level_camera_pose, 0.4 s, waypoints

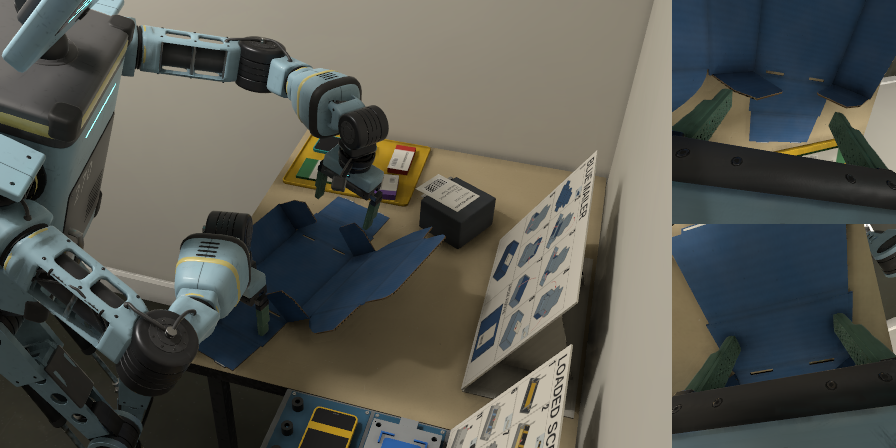R -189 1116 1084, 0 100 0, -82 0 58, 105. L 11 1014 1284, -17 98 11, -79 -20 57, 110. Base. Camera 1131, 0 64 77, 100 0 0
R453779521500600500418500558105 L503753571483598511421480557110 B500500500

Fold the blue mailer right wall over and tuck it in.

R453783521500600500419500558105 L505762570483598511420479556110
